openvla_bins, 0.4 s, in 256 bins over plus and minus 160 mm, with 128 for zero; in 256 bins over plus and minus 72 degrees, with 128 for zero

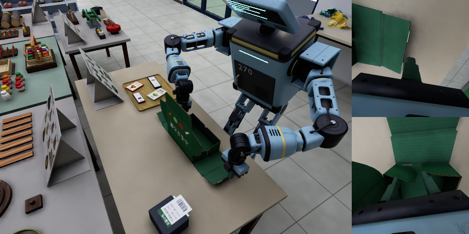R 17 16 1171, -13 81 58, 75 -30 59, 56. L 243 259 920, 1 74 68, 51 58 -64, 0. Base. Camera 888, -1 -74 -68

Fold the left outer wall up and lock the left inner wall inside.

128 128 128 128 128 128 132 125 144 155 128 128 128 1 128 128 128
